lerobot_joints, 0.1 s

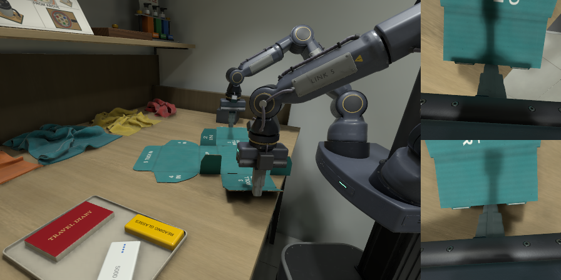R joints 17 34 11 87 -33 60 -83, 512 -324 46, 0 -4 -100, 100 2 0, 0. L joints 4 36 12 94 -35 59 -63, 499 209 45, 0 4 -100, -100 -3 0, 0. Torso joints 451. Base. Camera 636 689 363, -3 -93 -36, -100 2 4
{"right_j1.pos": 17.4, "right_j2.pos": 34.2, "right_j3.pos": 11.3, "right_j4.pos": 86.9, "right_j5.pos": -33.1, "right_j6.pos": 60.3, "right_j7.pos": -82.5, "right_grip.pos": 0, "left_j1.pos": 4.2, "left_j2.pos": 35.7, "left_j3.pos": 11.8, "left_j4.pos": 93.5, "left_j5.pos": -34.8, "left_j6.pos": 58.8, "left_j7.pos": -62.6, "left_grip.pos": 0, "t1.pos": 451.2, "forward.pos": 0.0, "left.pos": 0.0, "turn_left.pos": 0.0}

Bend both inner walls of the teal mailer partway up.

{"right_j1.pos": 15.8, "right_j2.pos": 31.3, "right_j3.pos": 13.0, "right_j4.pos": 86.0, "right_j5.pos": -30.5, "right_j6.pos": 64.6, "right_j7.pos": -82.4, "right_grip.pos": 0, "left_j1.pos": 2.7, "left_j2.pos": 33.2, "left_j3.pos": 13.8, "left_j4.pos": 91.6, "left_j5.pos": -31.7, "left_j6.pos": 63.2, "left_j7.pos": -63.1, "left_grip.pos": 0, "t1.pos": 451.0, "forward.pos": 0.1, "left.pos": 0.1, "turn_left.pos": 0.0}
